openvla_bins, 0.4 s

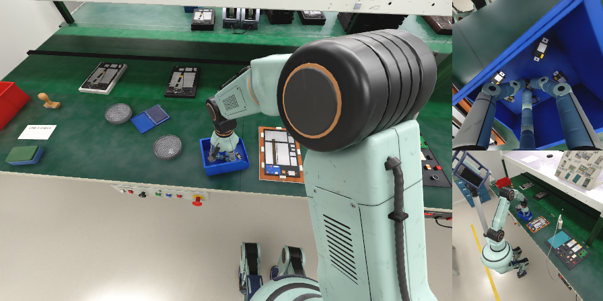R -3 22 712, 2 56 83, -56 -68 48, 11, tips 0 -13 146, 13 6 147, -13 6 146. Base. Head 5 58. Camera 636, 0 -53 -85

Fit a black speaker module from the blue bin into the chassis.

128 126 125 128 128 128 0 128 128 128 128 128 128 128 128 128 128 128 128 128 128
